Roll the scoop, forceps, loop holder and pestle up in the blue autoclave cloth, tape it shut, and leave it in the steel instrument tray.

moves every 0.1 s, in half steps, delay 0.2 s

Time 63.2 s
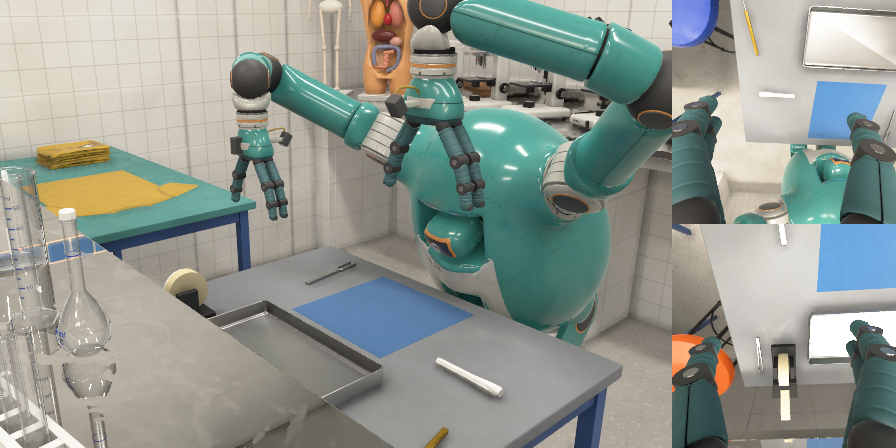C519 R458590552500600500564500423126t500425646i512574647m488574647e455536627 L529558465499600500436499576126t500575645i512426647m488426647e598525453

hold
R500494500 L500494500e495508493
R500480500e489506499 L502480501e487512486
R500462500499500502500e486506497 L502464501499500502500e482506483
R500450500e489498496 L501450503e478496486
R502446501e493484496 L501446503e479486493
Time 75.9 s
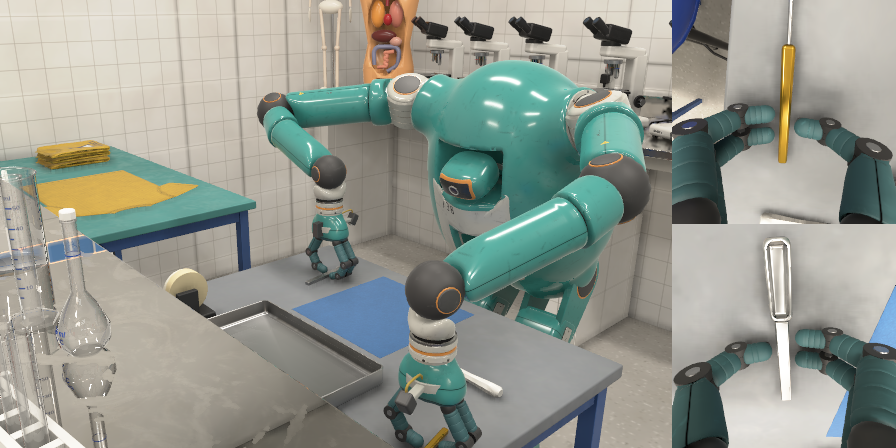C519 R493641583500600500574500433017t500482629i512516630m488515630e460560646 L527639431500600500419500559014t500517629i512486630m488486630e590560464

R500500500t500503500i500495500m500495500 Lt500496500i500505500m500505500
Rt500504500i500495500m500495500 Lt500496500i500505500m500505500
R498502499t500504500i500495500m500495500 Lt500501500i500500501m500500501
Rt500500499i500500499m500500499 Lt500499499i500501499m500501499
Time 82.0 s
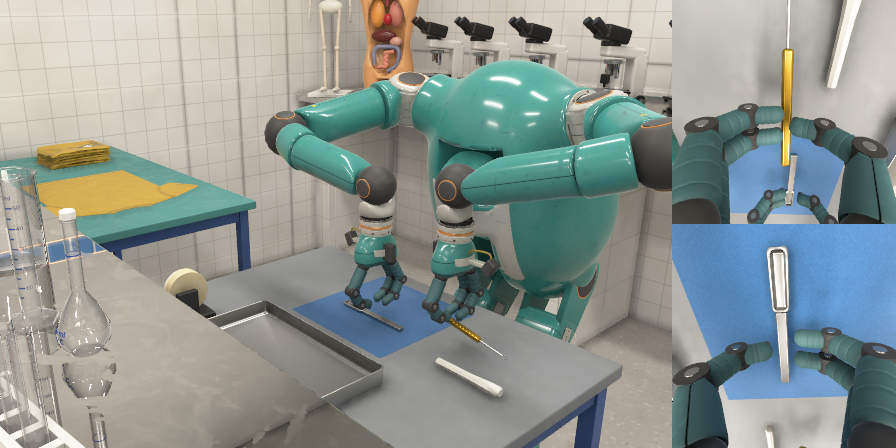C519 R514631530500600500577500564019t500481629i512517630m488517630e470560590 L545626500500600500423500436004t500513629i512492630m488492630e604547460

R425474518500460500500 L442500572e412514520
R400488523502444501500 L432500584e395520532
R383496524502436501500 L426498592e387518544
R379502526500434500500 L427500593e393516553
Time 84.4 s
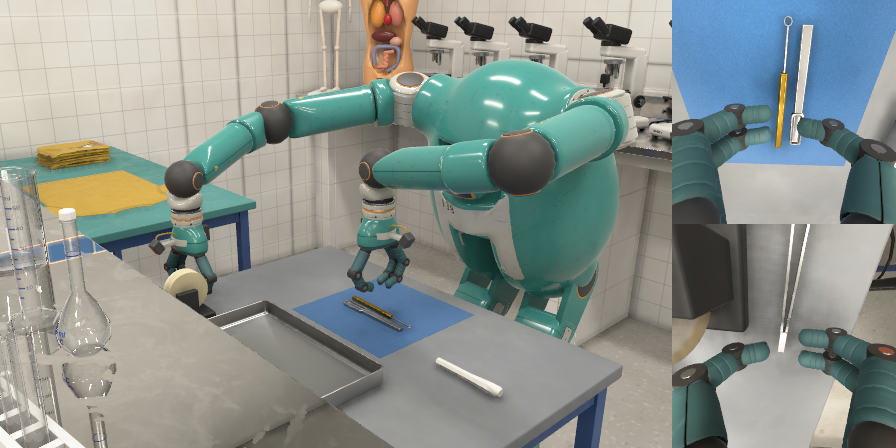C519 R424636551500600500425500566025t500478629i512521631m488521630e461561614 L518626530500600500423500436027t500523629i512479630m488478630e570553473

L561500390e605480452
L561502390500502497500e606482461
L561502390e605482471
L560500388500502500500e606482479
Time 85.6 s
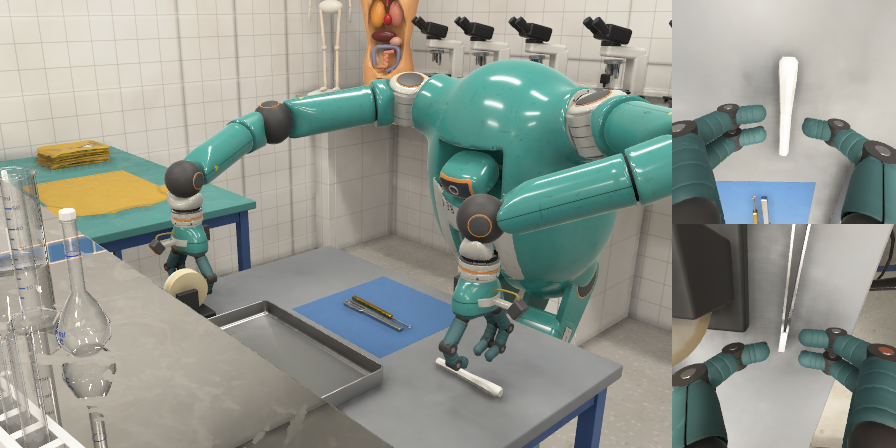C519 R424636551500600500425500566025t500478629i512521631m488521630e461561614 L549634473500600500421500438032t500525629i512476630m488476631e617547460

hold
hold
R498506499500498500500 L499504502
R495516496500494500500 L498516499
R495524496 L500522497500498500500
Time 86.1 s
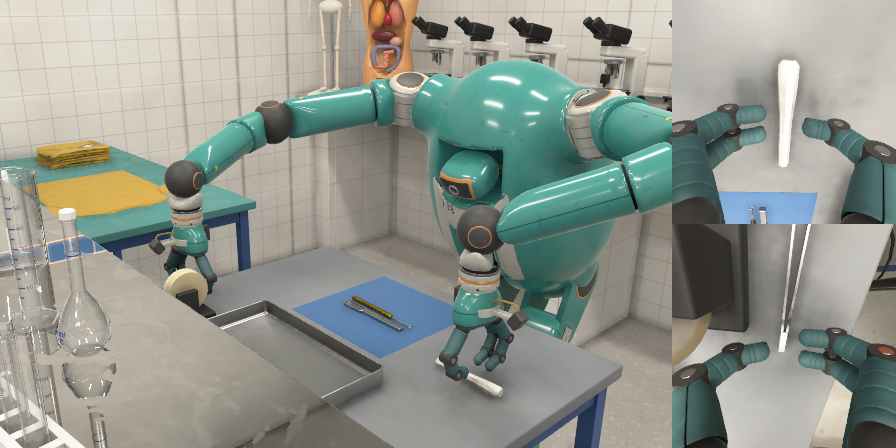C519 R424636551500600500425500566025t500478629i512521631m488521630e461561613 L549635473500600500421500438032t500525629i512476630m488476631e617548460

R497522497 L501520498
R498516499 L500516500
R500512500 L500512500
R502510501 L500510500
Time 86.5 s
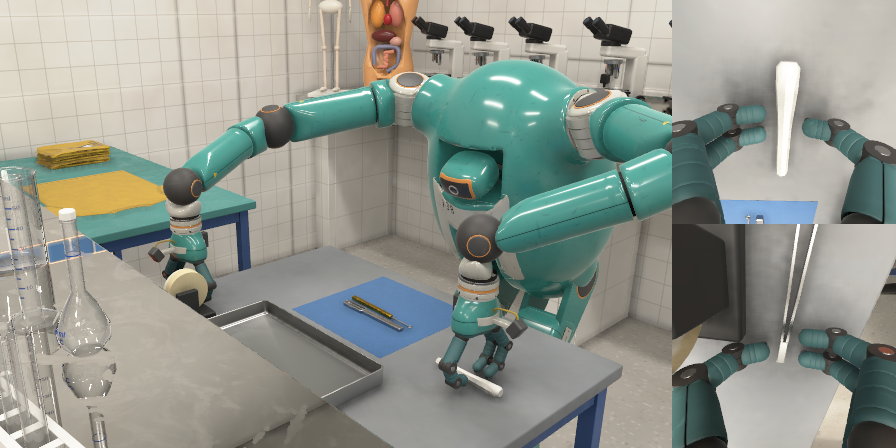C519 R424640550500600500424500564025t500478629i512521631m488521630e462564611 L549639472500600500422500438032t500525629i512476630m488476631e616550460

R502510501 L500508500
Rt500500501m500501501
Lt500500501m500500501
Ri500500501m500501502
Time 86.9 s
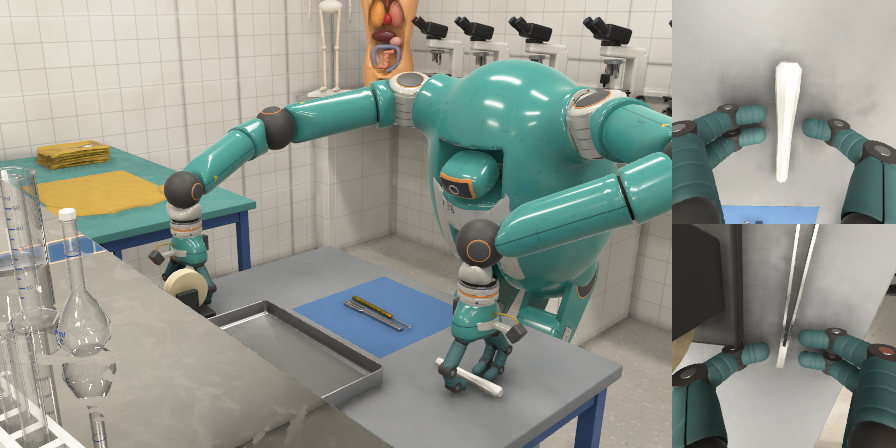C519 R424641550500600500424500564025t500478629i512521630m488521630e462564611 L549640472500600500422500438032t500525629i512476630m488476630e616551460

Rt500499501 Li500499501
Ri500500502
Rt500504501i500496501m500496501 Lt500495501i500504501m500504501
R502506501 L500504500
R502504501t500504500i500495500m500496500 Li500504501m500504501
Rt500503500i500495500m500496500 L500502500t500498500i500505500m500505500
Rt500503500i500495500m500496500 Lt500498500i500505500m500505500
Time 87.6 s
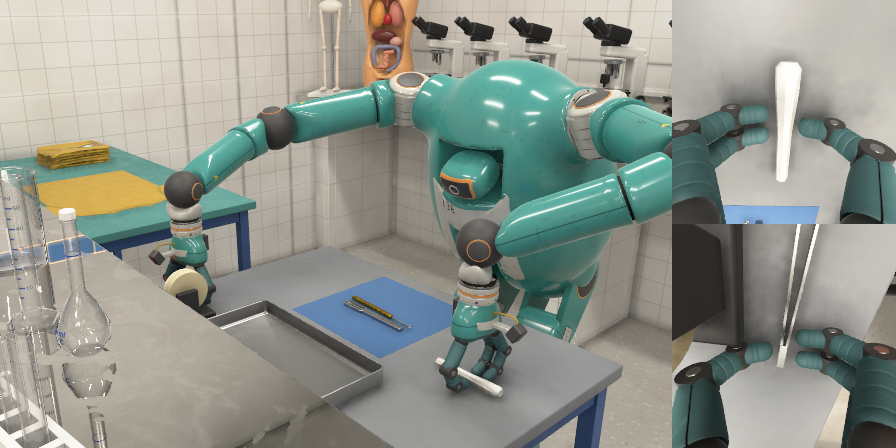C519 R424641550500600500424500564017t500482629i512516630m488517630e462564611 L549640472500600500422500438023t500521629i512480630m488480630e616551460

R500502500i500496501m500496501 Lt500498500i500505500m500505500
Rt500503501i500496501m500496501 Lt500497500i500505500m500505500
Rt500503500i500495500m500496500 Lt500497500i500505500m500505500
Rt500499500i500499500m500495500 Lt500496500i500505500m500505500
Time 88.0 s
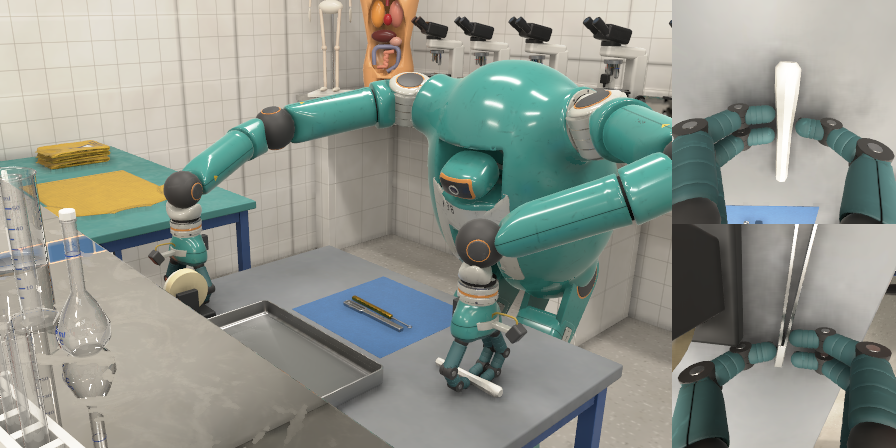C519 R423641550500600500424500564009t500485630i512512631m488512631e462564611 L549640472500600500422500438015t500518629i512486630m488486630e616551459

Ri500501500m500495500 Lt500499500i500502500m500504500
Rm500495500 Lm500499500
Rm500495500 Lt500498499i500502499m500501499
Rt500503499i500498499m500501500 Lt500496498i500503498m500502498
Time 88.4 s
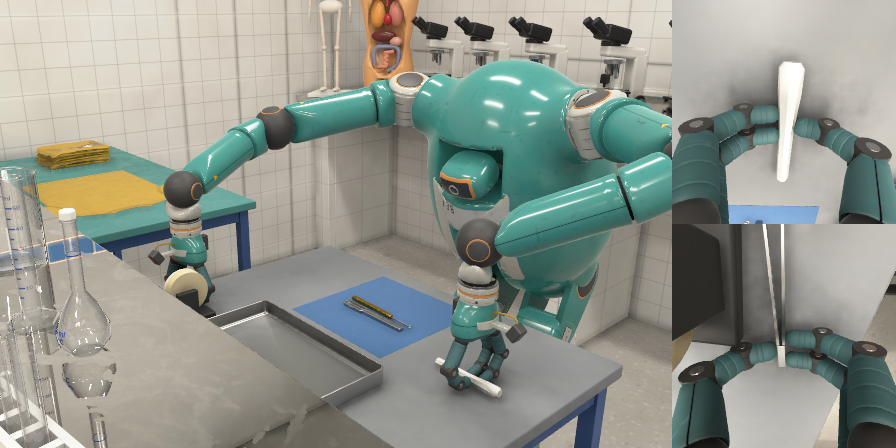C519 R423641550500600500424500564007t500484629i512511630m488507630e462564611 L549640472500600500422500438012t500517629i512488631m488488630e616551460

Rt500505498i500496498m500501499 Lm500503498
Rt500506497i500495498m500499498 Lt500495498i500504499m500504499
R500504500i500497499 Li500504499m500504499
Ri500497499m500497499
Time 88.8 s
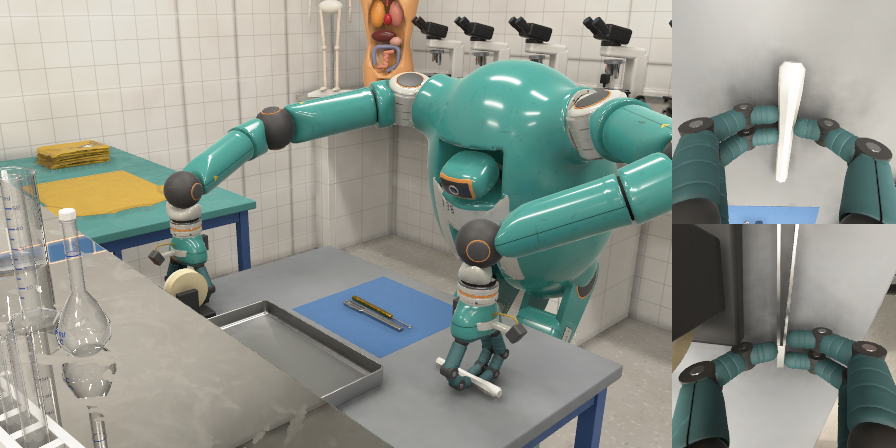C519 R424641550500600500424500564004t500486628i512509630m488507630e462564611 L549640472500600500422500438011t500516629i512488630m488489630e616551460

Rt500504499
hold
Ri500497499 L500504500
hold
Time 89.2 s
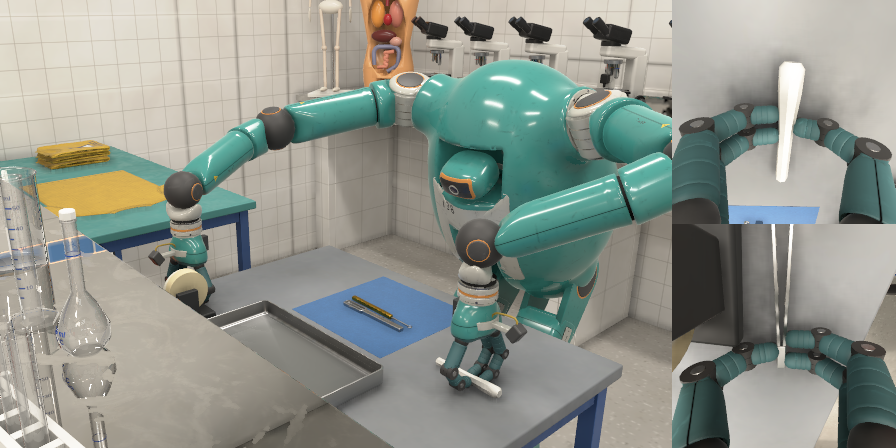C519 R424641550500600500424500564004t500487629i512509630m488507630e462564611 L549640472500600500422500438010t500516629i512489630m488489630e616551460

L500502500
R500502500
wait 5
R505492509500502500500 L500496500
R513482519500508500500 L500486500
R525470529500518500500 L500476500
R540462533500526500500 L500472500
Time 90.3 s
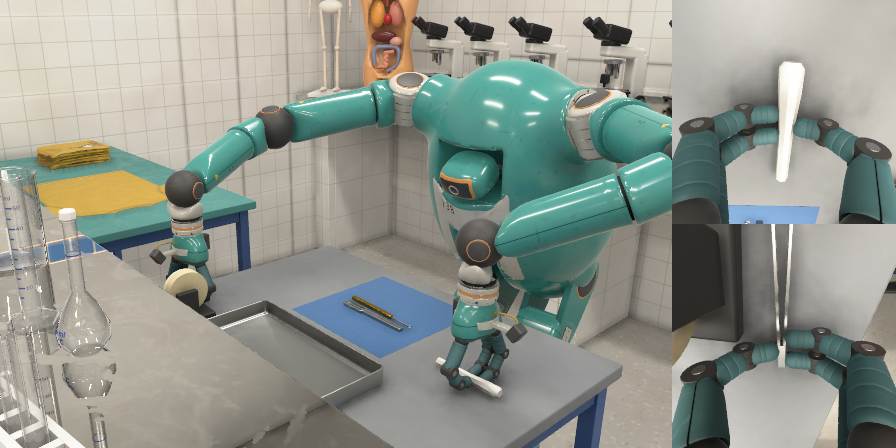C519 R425640552500600500425500566004t500487629i512509630m488507630e461562615 L549639472500600500422500438010t500516629i512488631m488489630e616550459

R557460538500538500500 L498472499
R570462538498548499500 L498472499
R581466534500554497500 L500472500
R589470525501556498500 L502472501
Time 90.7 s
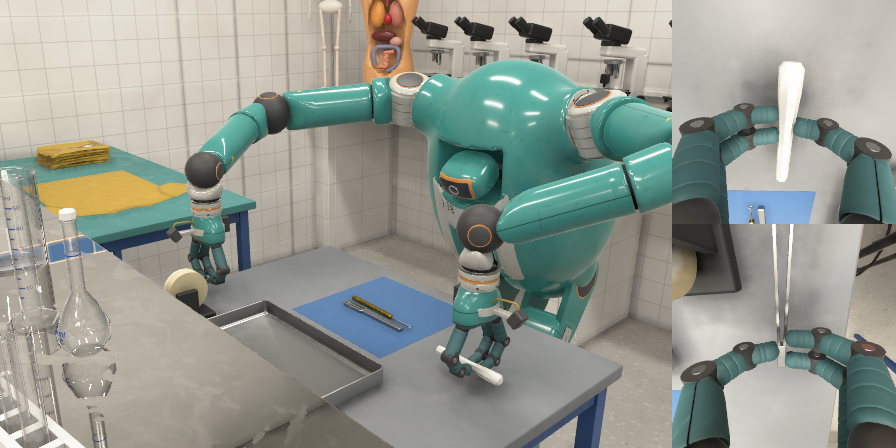C519 R436631560499600499445500584004t500487629i512509630m488507630e459556629 L549633472500600500422500438010t500516629i512488631m488489630e617548460

R598480501501554498500t500504498i500495498m500496498 L502474504
R605490478500552497500 L502478510
R609498461500550497500 L506488521
R612500453501548498500 L510494532
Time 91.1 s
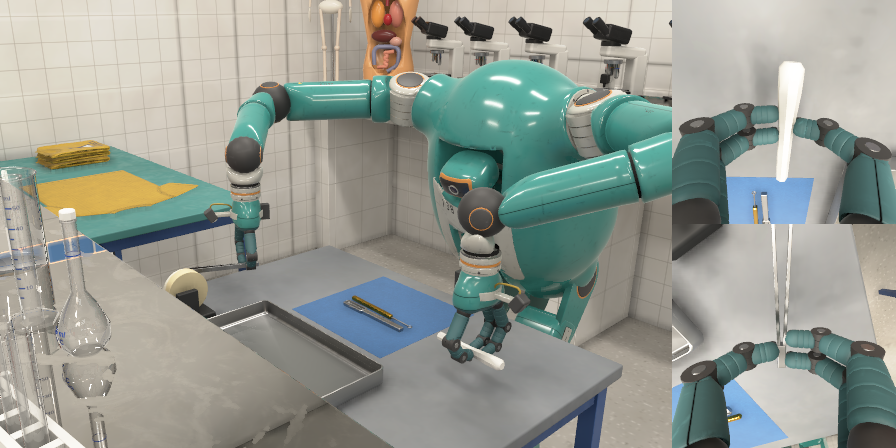C519 R457627560500600500482500598004t500487629i512509630m488507630e459553634 L550627474500600500422500438010t500516629i512488631m488489630e619545460

R615502450501548498500e504510433 L513496540
R613502449500548500500e508510426 L514498543500498500500
R612502450500548500500e512516421 L514500543
R612502450500548497500e518522416 L515502544i500505497m500504498
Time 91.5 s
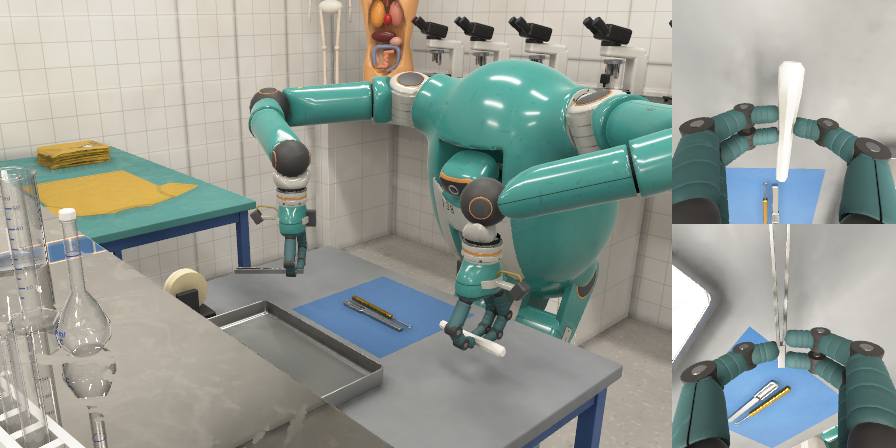C519 R484627549499600500521500598004t500487629i512509630m488507630e460555620 L552626483500600499422500437010t500516629i512488631m488489630e619544460

R615502450500550497500 L514500546502498501500
R612500450498548499500 L512498544
R612502450500548500500 L514500543
R609502451501546498500 L512500542
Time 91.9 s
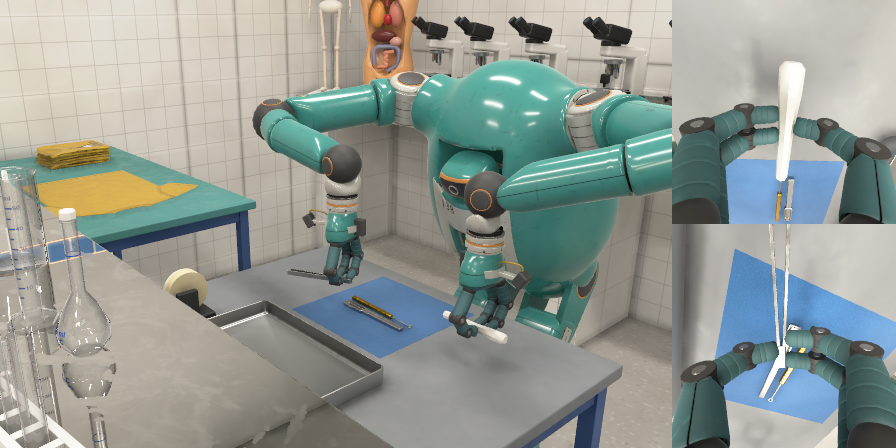C519 R508627538500600500554500584004t500487629i512509630m488507630e465560601 L555626492499600500423499436010t500516629i512489630m488489630e619545460

R596508458498542499500 L510500537e487498500
R578516466498534499500 L508500531501498498500
R549530479500522500500 L506500518
R525540489500510500500
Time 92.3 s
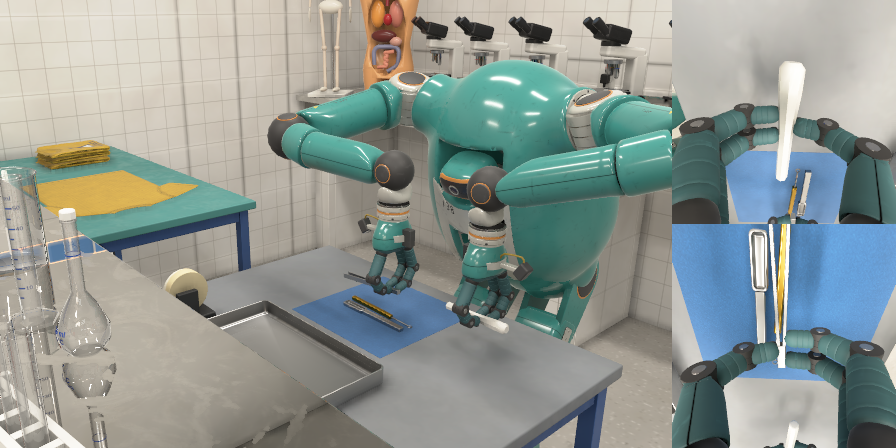C519 R527630529500600500575500566004t500487629i512509630m488507630e475565584 L557626499500600500423500436010t500516629i512489630m488489630e617545460

R508542496 L500500500
R503534500i500497498m500497499
R500524500t500501500i500499500m500499500
R500512500500502500500t500499500i500501500m500501500
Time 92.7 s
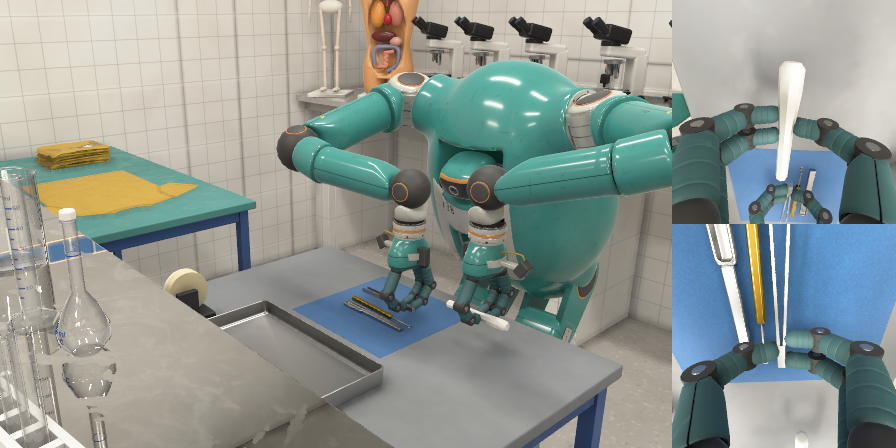C519 R529638529500600500576500565004t500487629i512509630m488507630e478570582 L558626500500600500423500436010t500516629i512489630m488489630e616545460

R500504500t500498500i500502500m500502500
R499502502500500500500t500497499i500503499m500503499
Rt500496500i500504500m500504500
Rt500496500i500506500m500508500
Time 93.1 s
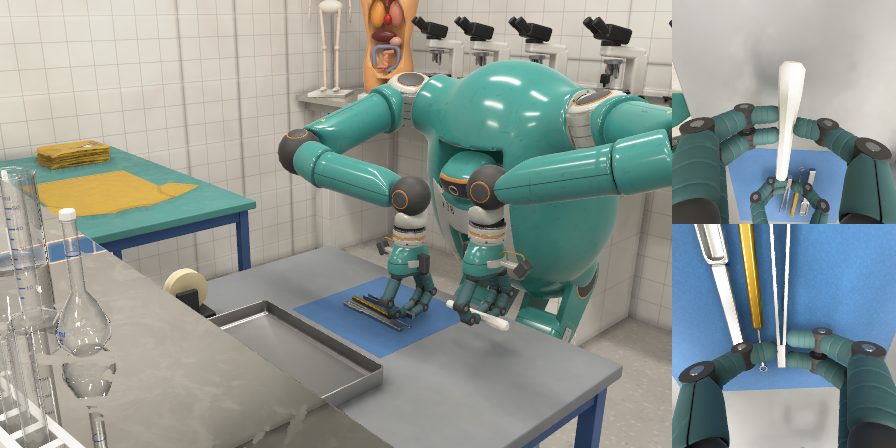C519 R529639529500600500577500564009t500484629i512511630m488510630e478571582 L558626500500600500423500436010t500516629i512489630m488489630e616545460

Rt500498500i500505500
Rt500499500
Ri500502500
hold
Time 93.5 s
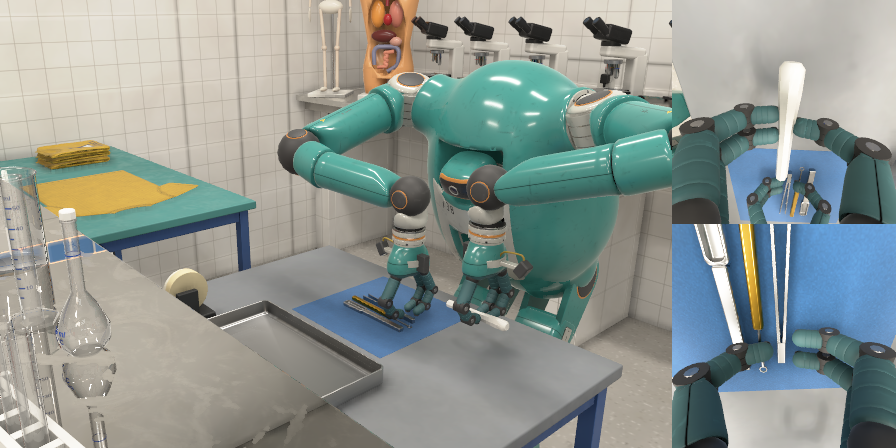C519 R529639529500600500577500564018t500481629i512516630m488517630e478571582 L558626500500600500423500436010t500516629i512489630m488489630e616545460

R500496500
R500482500
R500466500500498500500e494474498
R498454506500494500500
R494454516500486500500
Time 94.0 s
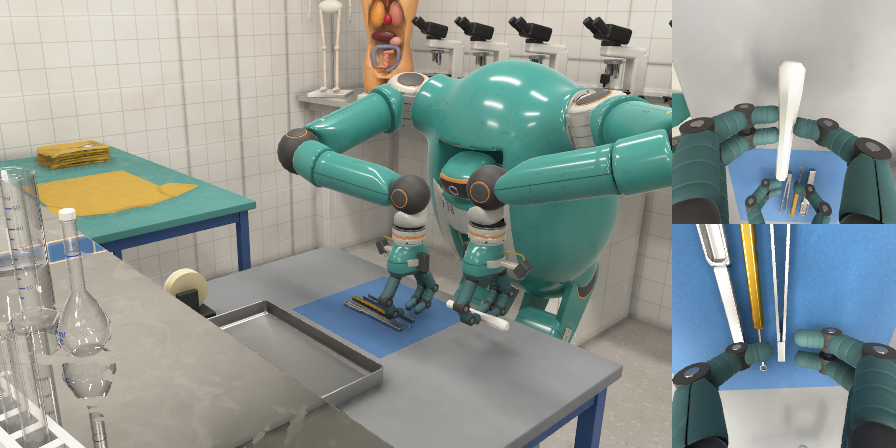C519 R529635529500600500576500564019t500481629i512517630m488517630e477569582 L558626500500600500423500436010t500516629i512489630m488489630e616545460

R490466534500470500500
R484482550500454500500
R481494560500444500500
R479498566502438501500 L496500505
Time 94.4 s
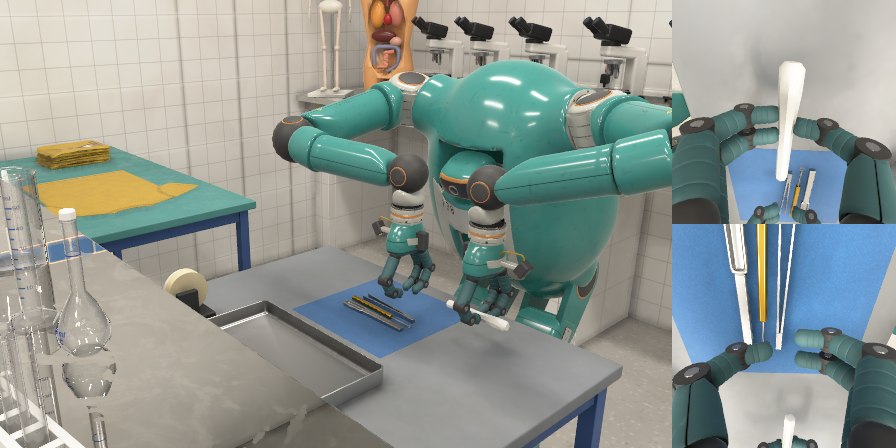C519 R528628534500600500565500576019t500481629i512517630m488517630e473564587 L558626499500600500423500436010t500516629i512489630m488489630e616545460

R477500567502436501500 L481500526
R477502567500438500500 L462498549
R477502567500438500500 L442498572
R477500567502436501500e475478558 L431500588e378526521
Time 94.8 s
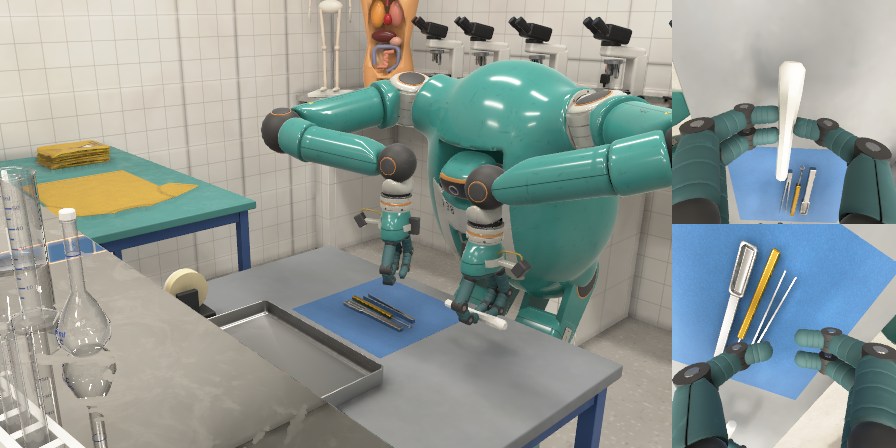C519 R523628549500600499520501598019t500481629i512517630m488517630e466561598 L554626505500600500423500436010t500516629i512489630m488489630e609547460

R477500567502436501500e478476557 L427500596e371524533
R477500567500436500500e479478563 L427500596499500502500e376522545
R480502567501438498500 L430502593e387522551
R480500564503440500500 L432502587e397518557
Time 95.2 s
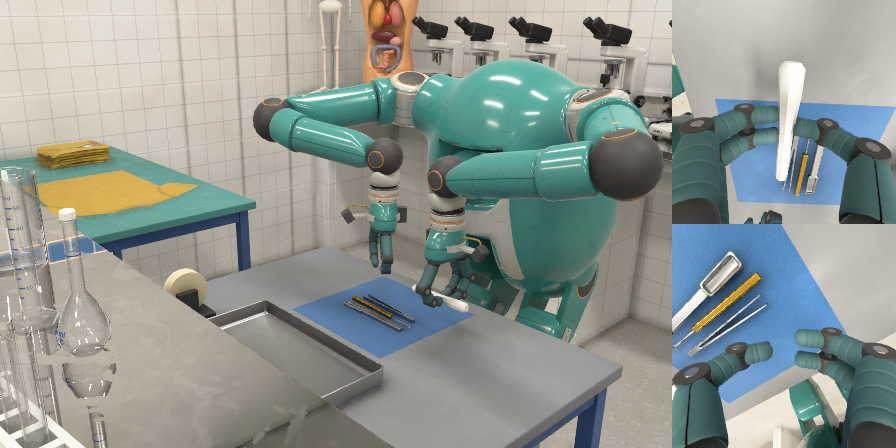C519 R518628562500600499479500598019t500481629i512517630m488517630e461557611 L541626522500600500423500436010t500516629i512489630m488489630e583553466

R482500556507446498500 L448512568e424520551
R485500542511458493500 L466524547e451522537
R492498522507476495500 L482534524
R496500507504492498500 L494540508t500497499i500503499
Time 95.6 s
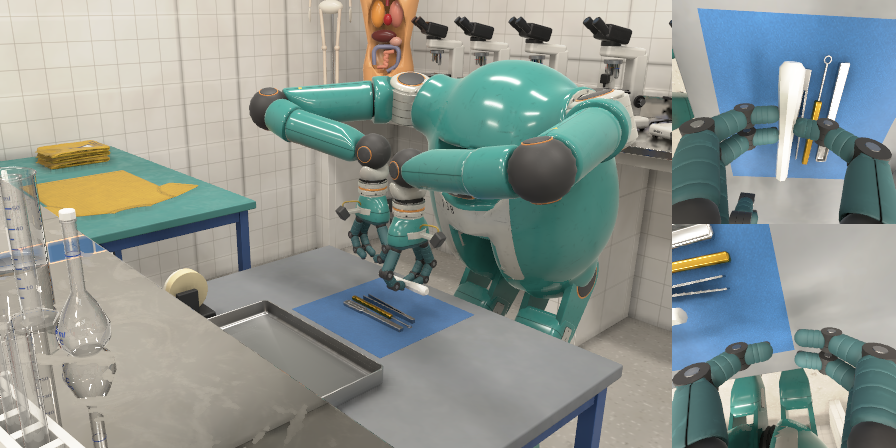C519 R514628575501600503441499581019t500481629i512517630m488517630e459553623 L528628538500600499423500436010t500516629i512489630m488489630e566557477

L499532502t500499500i500501500m500501500
L501524498t500501500i500499500m500499500
Lt500502500i500498500m500498500
Lt500503499i500497499m500496499
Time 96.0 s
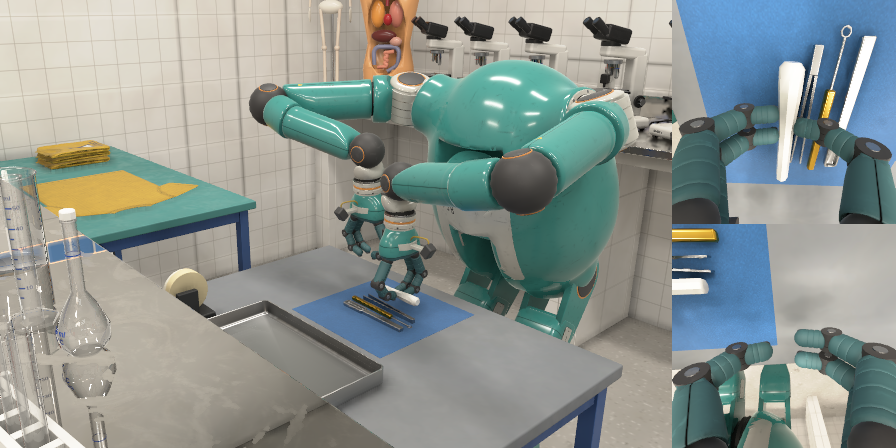C519 R514628577503600506436497577019t500481629i512517630m488517630e459553623 L526636540500600500423500436011t500517630i512488631m488489631e565562478

L500494500t500504500i500496500m500495500
L500486500t500504500i500493500m500492500
L500470500500502500500i500494500
L504458498500508500500t500501500
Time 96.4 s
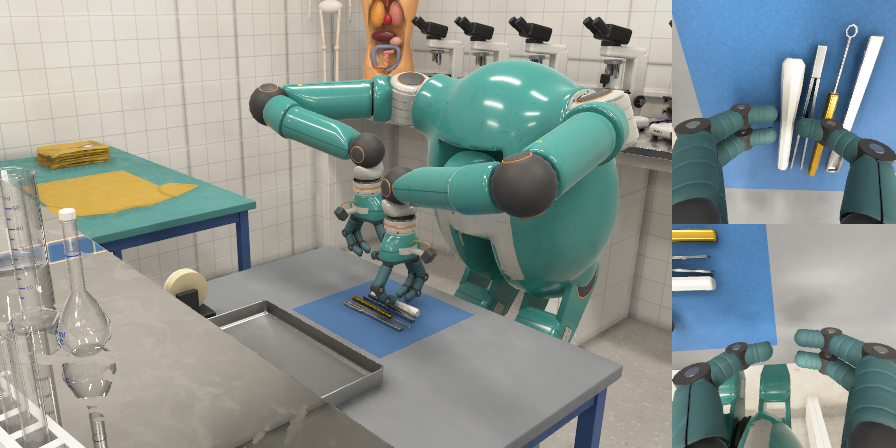C519 R514628577503600506436497577019t500481629i512517630m488517630e459553623 L526635540500600500423500436021t500521629i512483631m488483630e565561478

L513458497500522500500i500498500
L522468495500536500500
L531482492500552500500
L537494490500562500500
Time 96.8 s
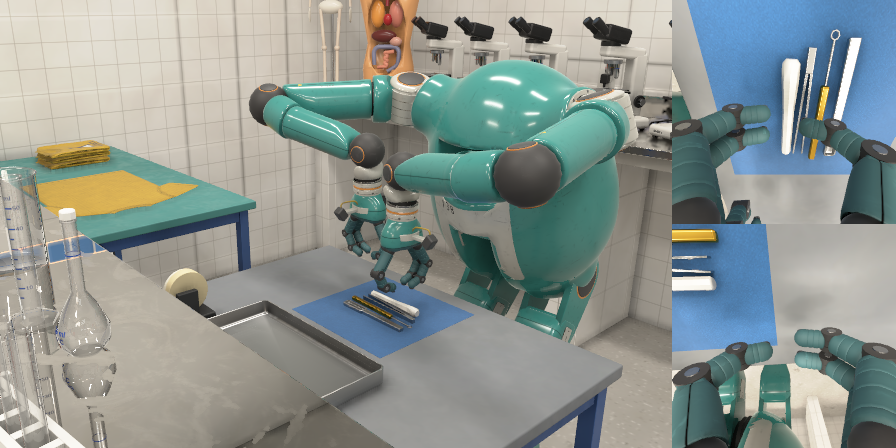C519 R514628577503600506436497577019t500481629i512517630m488517630e459553623 L529627540499600500414499448026t500522629i512479630m488479630e566556476

L540500489501566498500e521484484
L539502491501568498500
L539500491500570500500
R500500500 L540500489500570500500
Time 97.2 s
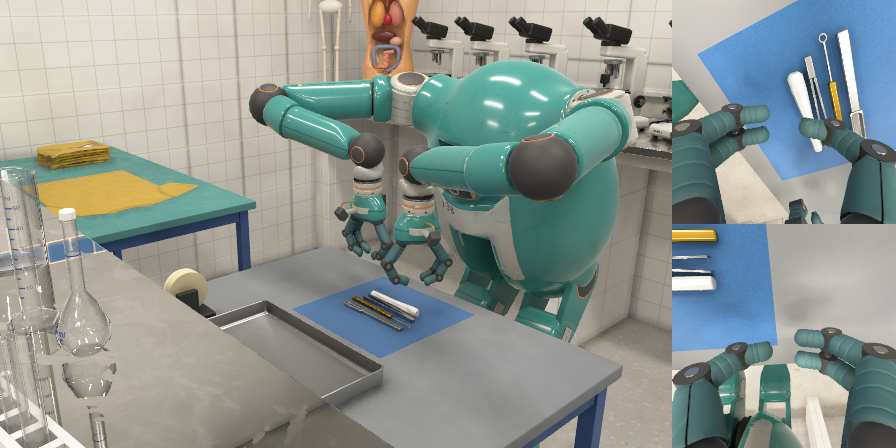C519 R514628577503600506436497577019t500481629i512517630m488517630e459553623 L536626538500600500401500487026t500522629i512479630m488479630e571553473

L540500489500568500500
L539500491500568500500
L539500491500566500500e522484490
L539502491500564500500e522484490
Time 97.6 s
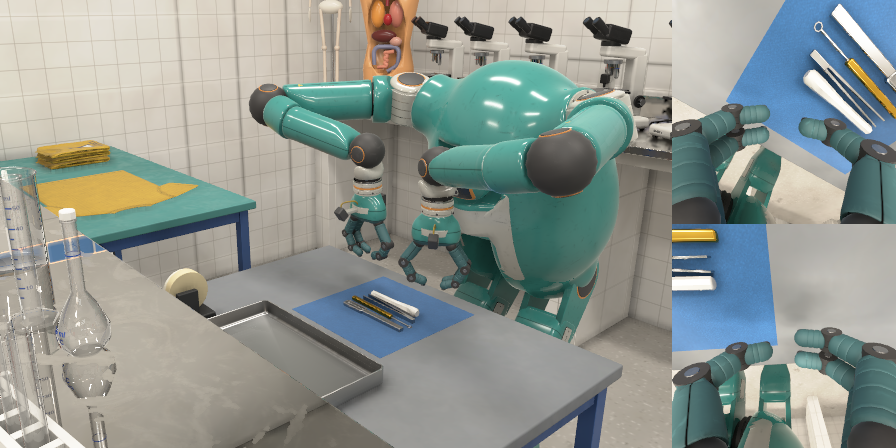C519 R514628577503600506436497577019t500481629i512517630m488517630e459553623 L546626535500600500410500544026t500522629i512479630m488479630e576551469

L531504492501552498500
L522508495500538497500
L511506496500522497500
hold
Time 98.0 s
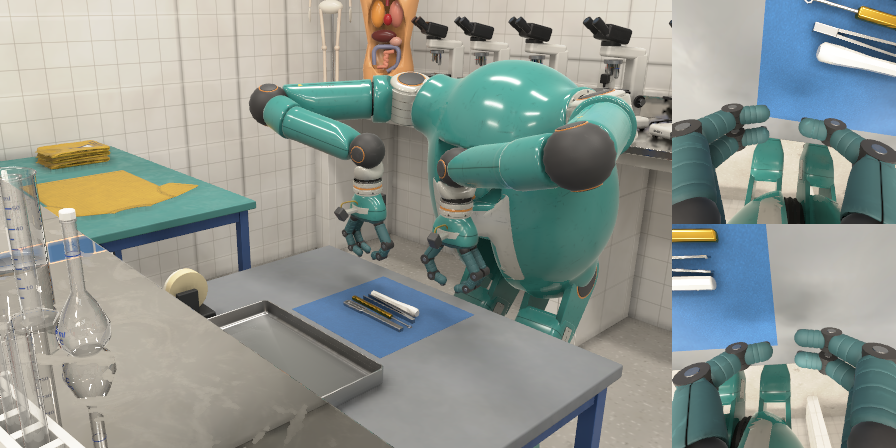C519 R514628577503600506436497577019t500481629i512517630m488517630e459553623 L552627534500600500433500575026t500522629i512479630m488479630e580549468

L500500500500500500500
hold
hold
Lm500500501
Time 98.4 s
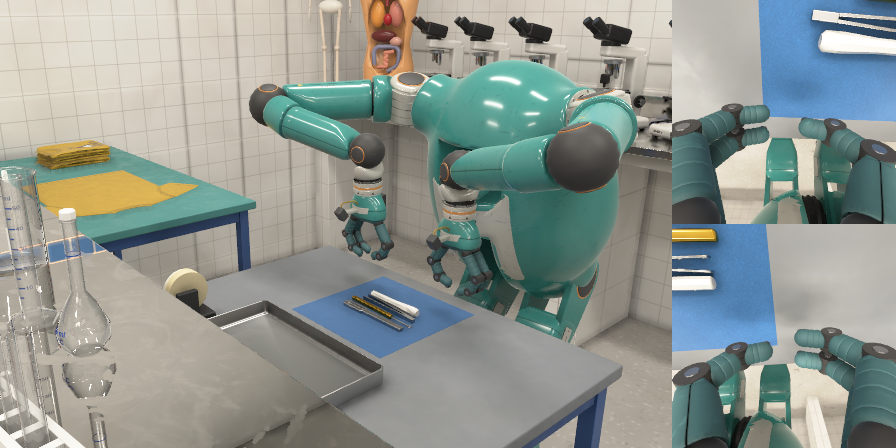C519 R514628577503600506436497577019t500481629i512517630m488517630e459553623 L553628534501600500436501577026t500522629i512479630m488479630e580550467

Lt500506506i500494506m500494506
Lt500522516i500477515m500478515
Lt500538517i500459516m500460516
Lt500539509i500456508m500456508
Lt500528501
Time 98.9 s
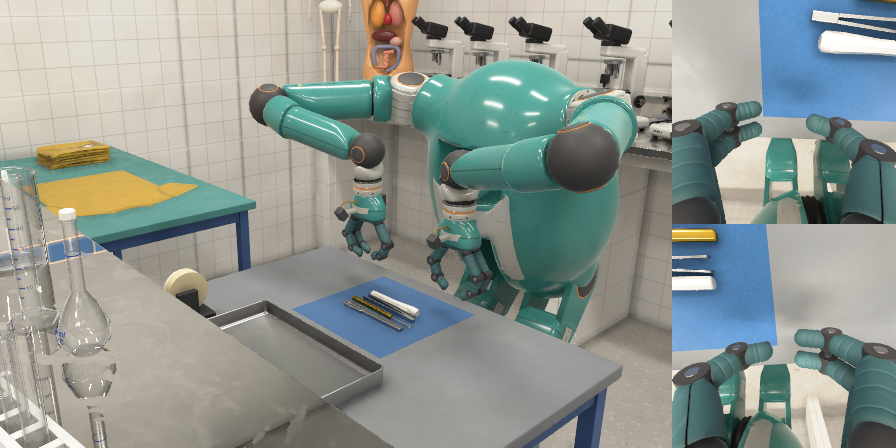C519 R514628577503600506436497577019t500481629i512517630m488517630e459553623 L553628534501600500436501577087t500552647i512448648m488448648e580550467

Lt500517498i500486498m500486498
Li500495499
hold
Rt500500501i500500501m500501501
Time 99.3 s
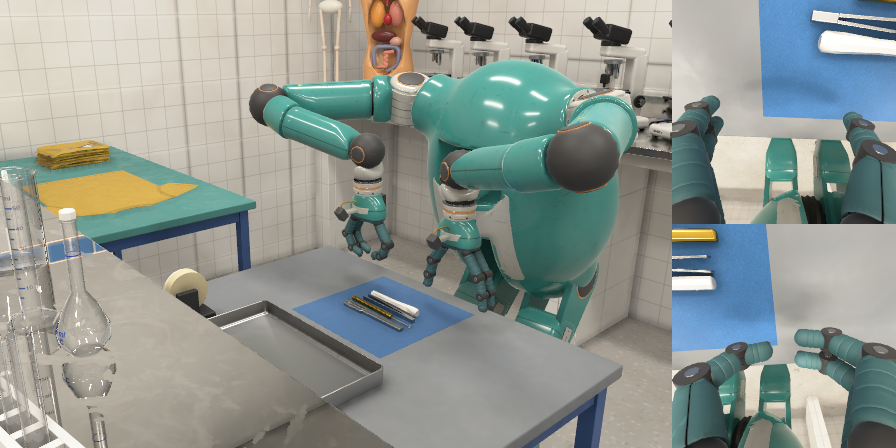C519 R514628577503600506436497577019t500481629i512517630m488517630e459553623 L553627534501600500436501577126t500575646i512427646m488427647e580550467

Rt500494507i500507507m500507507
Rt500478516i500524516m500524516
Rt500462517i500543516m500543516
Rt500454508i500547508m500547508
hold
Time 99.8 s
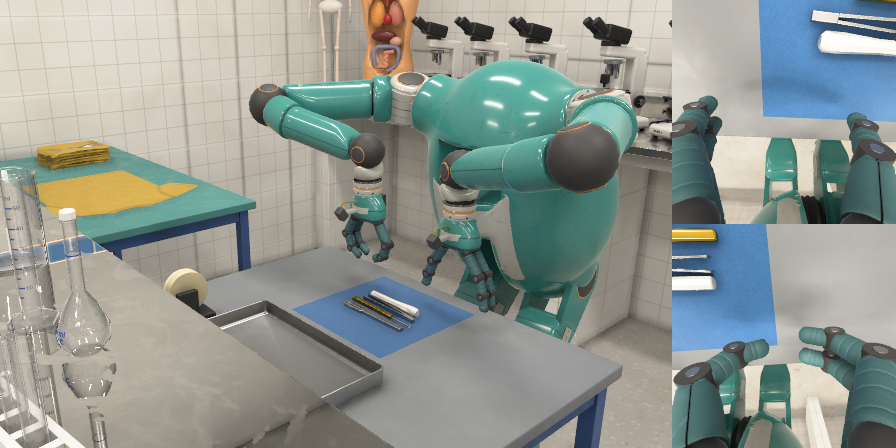C519 R514628577503600506436497577064t500460645i512541647m488541646e459553623 L553627534501600500436501577126t500575646i512426646m488426647e580550467

Rt500481497i500515497
hold
Ri500502499m500502499
Rt500505500i500497499m500497499 Lt500496500i500505500m500504500
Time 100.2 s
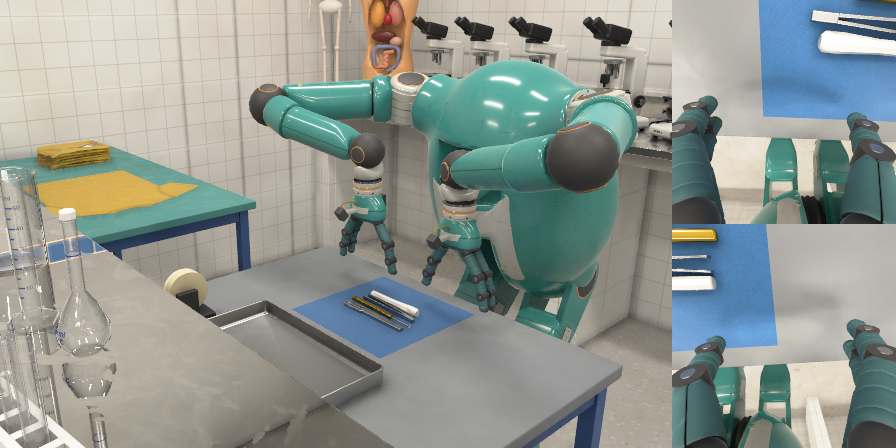C519 R514628577503600506436497577126t500425646i512573647m488573647e459553623 L553628534501600500436501577126t500575646i512426646m488426647e580550467

R503502500t500513500i500488500m500489500 L502502501t500488500i500513500m500512500
R505502497t500512500i500488500m500488500 L500502503t500489500i500512500m500512500
R508504496499500502500t500510500i500488500m500489500 L500502503t500490500i500512500m500511500
R509504495t500507500i500489500m500489500 L499502502t500493500i500512500m500511500
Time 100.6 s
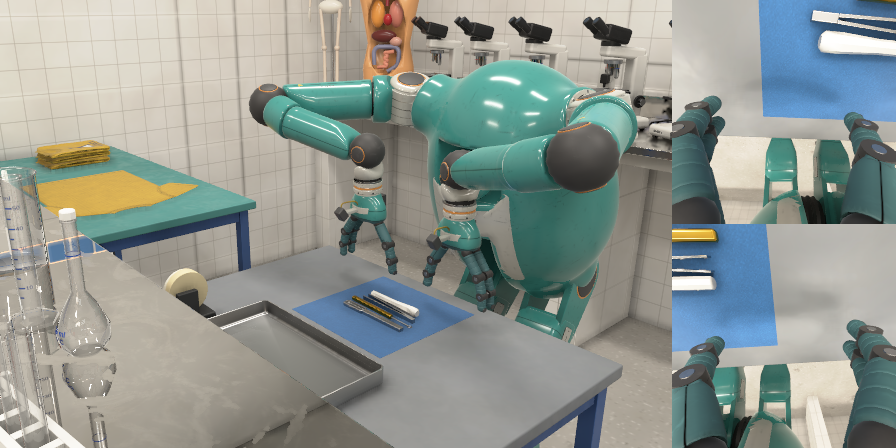C519 R514628577503600506436497577114t500434646i512565647m488565647e459553623 L553628534501600500436501577114t500567646i512436647m488435647e580550468

R509504495497500500500t500505500i500488500m500489500 L500504503t500494500i500512500m500511500
R508504494t500505500i500488500m500489500 L499504504t500494499i500512500m500511500
R509504495t500506500i500488500m500489500 L499504504t500493499i500512500m500511500
R509504495t500507500i500488500m500489500 L500504503t500492500i500512500m500511500
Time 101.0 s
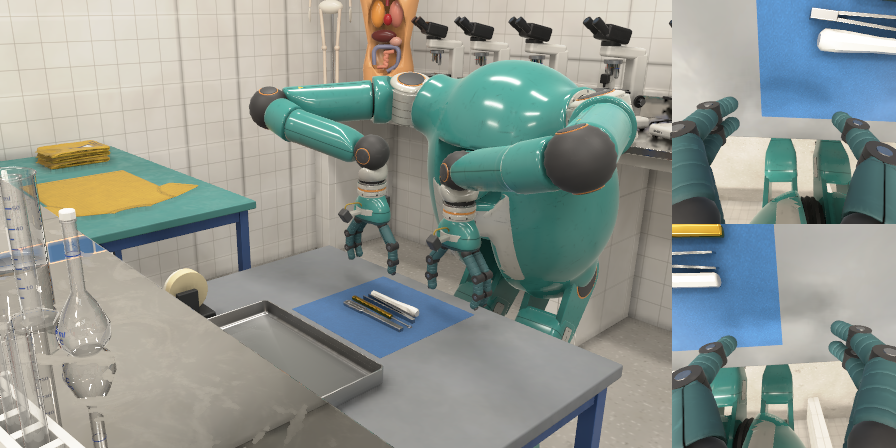C519 R516629576502600504436498577091t500443646i512551647m488552647e459555620 L553628534501600500436501577091t500557646i512450647m488449647e579551468

R508504496499500502500t500508500i500488500m500489500 L500504503t500492500i500512500m500512500
R508504496t500509500i500488500m500488500 L500502503t500491500i500512500m500512500
R509504495t500509500i500490500m500488500 L499502504t500491500i500505500m500512500
R509504495t500509500i500495500m500495500 L499504504t500491500i500505500m500505500
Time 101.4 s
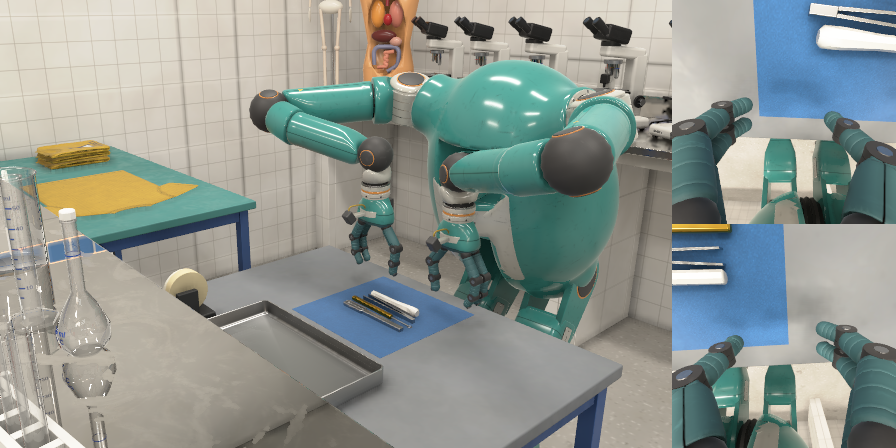C519 R518630575501600503436498577065t500453646i512535647m488537647e460556618 L553629535501600500436501577065t500547646i512466647m488464647e579551468

R509506495497500500500t500510500i500496500m500495500 Lt500489500i500504500m500505500
R509506495t500512500i500498500 L500504503t500488500
R509504495t500502499i500497499m500496499 Lt500498499i500503499m500504499
R507504495t500504499i500495499m500494499 L500504503t500496499i500506499m500505499
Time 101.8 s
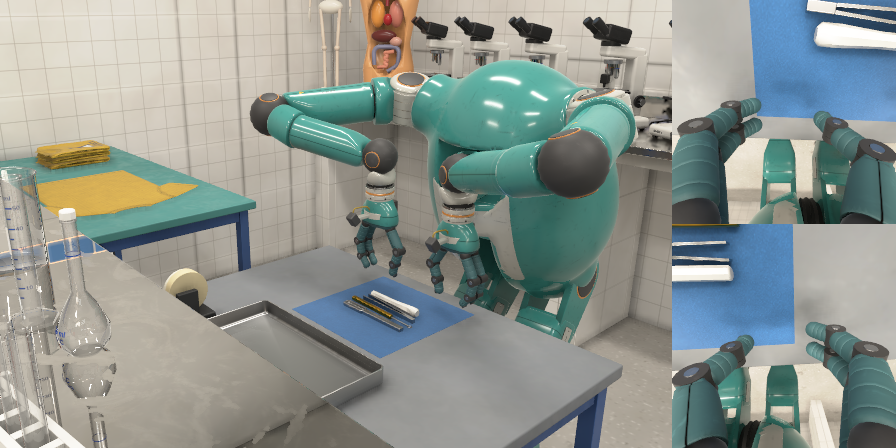C519 R520631573501600502436499577046t500465646i512529647m488529647e460558615 L553630536501600500436501577046t500534646i512471647m488471647e578552469

R508504496499500502500i500499500m500499500 L500504503t500498500i500501500m500501500
R509504495t500507499i500498500m500498500 L499504504t500494500i500502500m500502500
R509504495t500503500i500502500m500502500 L499502504500500503500t500498500i500497500m500498500
R509504495i500502500m500502500 L500502503t500499500i500498500m500498500
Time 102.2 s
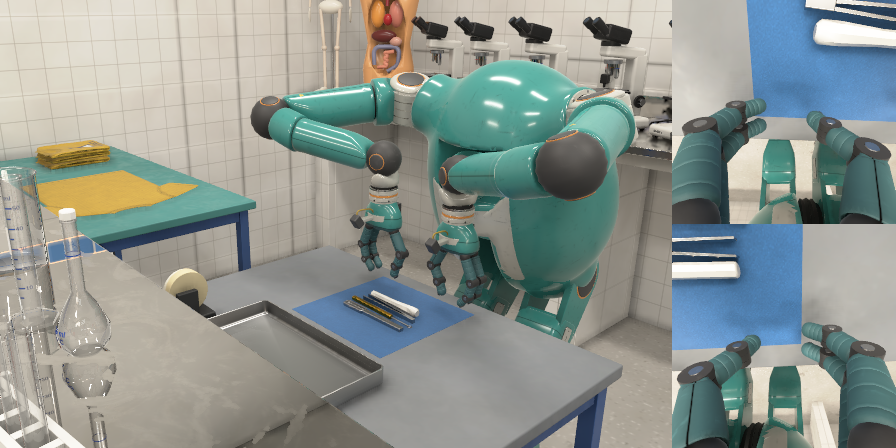C519 R522632572501600502436499577039t500470645i512526646m488526647e461559613 L553631537501600500436501577039t500530645i512474646m488474646e577553469

R509504495497500500500 L500504503500500500500
R509504495 L500504503
R508506496 L499504504
R508506496
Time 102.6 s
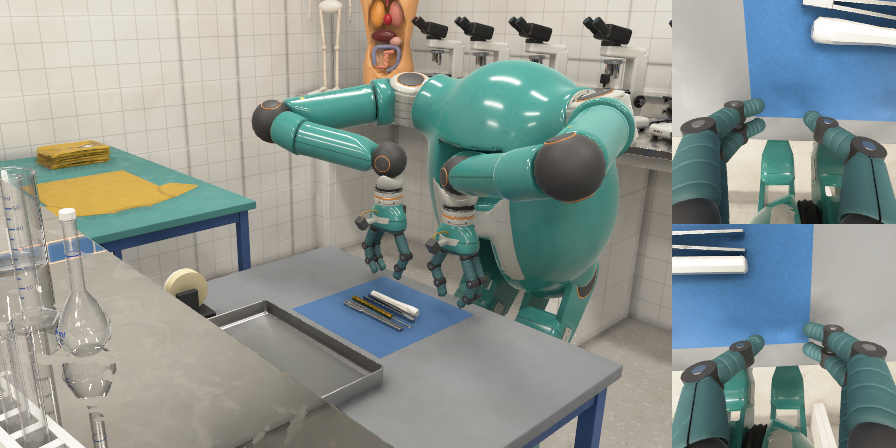C519 R524632571500600501436500577039t500471645i512527646m488527646e462561610 L553631537500600500436500577039t500529645i512473646m488473646e577554469

R508504496 L500502503
R507502495499500502500 L500502503
hold
hold
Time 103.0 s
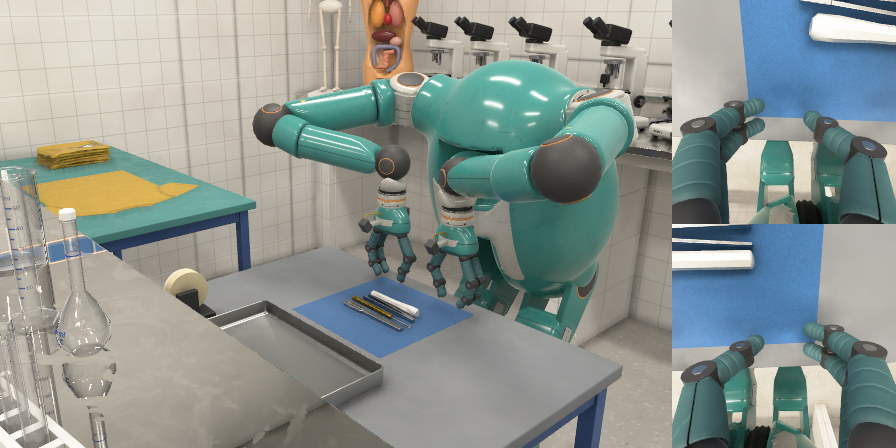C519 R525633571500600500436500577039t500471645i512528646m488528646e463562608 L553632538500600500436500577039t500529645i512473646m488472646e576554470

hold
R500504500 L498504496
R500510497 L496512492
R500516497 L495516493
